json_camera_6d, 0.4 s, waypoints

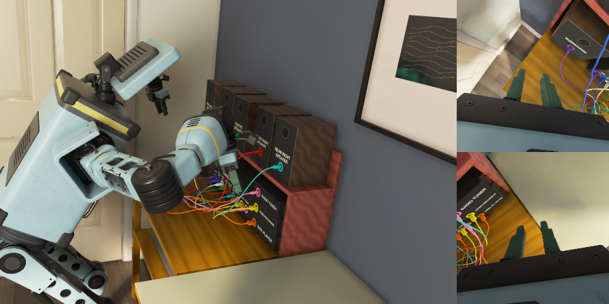R 28 99 1223, 28 91 31, -2 33 -94, 28. L -306 -187 1943, 15 80 58, 74 29 -60, 29. Base. Camera 1537, 9 -94 -33
{"right": {"position": [0.028, 0.099, 1.223], "rotation": [0.959, -0.258, -0.113, -0.023, 0.327, -0.945], "gripper": 0.028}, "left": {"position": [-0.306, -0.187, 1.943], "rotation": [0.652, -0.520, 0.551, 0.742, 0.291, -0.604], "gripper": 0.029}, "base": [0.000, 0.000, 0.000]}

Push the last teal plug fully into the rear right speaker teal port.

{"done": true}
